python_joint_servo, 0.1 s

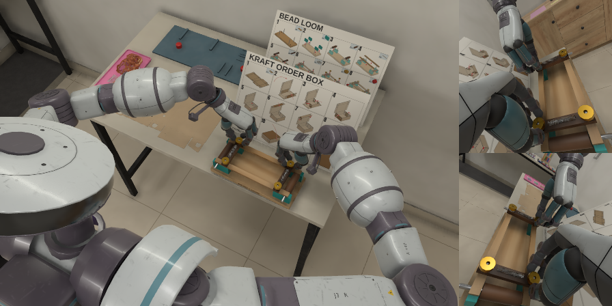R joints 73 58 -73 103 93 -52 -39, 632 -202 900, 0 0 -100, 27 96 0, 16, tips 16 39 153, 35 75 155, 9 75 154. L joints 68 35 -65 101 72 -61 -21, 643 -9 901, 0 0 -100, -25 97 0, 15, tips 21 -39 153, 34 -80 155, 8 -69 151. Torso joints 525. Base. Camera -41 -398 2068, 45 28 -85, 47 -88 -5
right.servo_j([1.273, 1.006, -1.272, 1.796, 1.627, -0.908, -0.689])
right.gripper.move(0.016)
right.move_thumb(0.016, 0.039, 0.153)
right.move_index(0.035, 0.075, 0.155)
right.move_middle(0.009, 0.075, 0.154)
left.servo_j([1.181, 0.616, -1.130, 1.765, 1.257, -1.068, -0.359])
left.gripper.move(0.015)
left.move_thumb(0.021, -0.039, 0.153)
left.move_index(0.034, -0.080, 0.155)
left.move_middle(0.008, -0.069, 0.151)
torso.move(0.525)
base.move(0.000, 0.000, 0.000)

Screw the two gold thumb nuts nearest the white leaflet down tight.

right.servo_j([1.275, 0.994, -1.267, 1.775, 1.662, -0.937, -0.760])
right.move_thumb(0.017, 0.039, 0.151)
right.move_index(0.035, 0.074, 0.155)
right.move_middle(0.009, 0.077, 0.154)
left.servo_j([1.145, 0.629, -1.118, 1.838, 1.058, -1.058, -0.051])
left.gripper.move(0.016)
left.move_thumb(0.022, -0.039, 0.153)
left.move_index(0.034, -0.082, 0.155)
left.move_middle(0.008, -0.071, 0.151)
